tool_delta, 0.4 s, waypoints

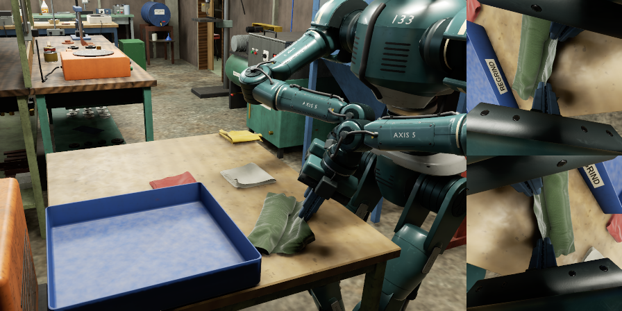R 189 450 893, -41 91 2, -89 -41 21, 2. L 164 450 800, -37 91 17, 88 40 -24, 2. Base. Camera 518, 1 37 93, 100 -2 0

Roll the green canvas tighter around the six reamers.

R500497500499500500501 L500504501501501500501 B500500500
